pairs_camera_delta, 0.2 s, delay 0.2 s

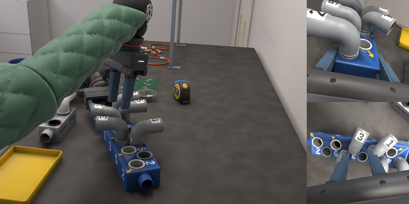R -80 -4 827, -16 95 27, -64 -31 70, 40. L -115 45 983, 31 62 -72, -94 10 -32, 75. Camera 461, 4 -92 -39

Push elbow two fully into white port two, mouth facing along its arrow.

R: position x=-2 y=-15 z=+37 rotation rx=+1.5 ry=-49.0 rz=-20.5 | L: position x=+0 y=+4 z=+2 rotation rx=+0.3 ry=+0.0 rz=+0.1 grip=-10
